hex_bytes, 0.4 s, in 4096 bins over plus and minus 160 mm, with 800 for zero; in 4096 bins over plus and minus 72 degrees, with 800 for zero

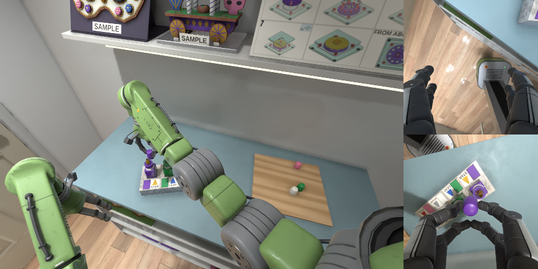R -198 545 455, 2 100 -1, -87 2 49, 21, tips 18 -18 146, 18 19 146, -18 6 142, -18 -7 142. L -390 606 217, 0 100 0, 99 0 17, 126, tips 18 74 147, 18 -74 147, -18 -74 147, -18 74 147. Base. Head -10 45. Camera 756, 0 71 71, 100 0 0

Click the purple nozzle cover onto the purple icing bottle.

85D9188BC7FB8057C4F39800800800800800800800800800800800800800800800800800800000800800800800800800800800800800800800800800800800800
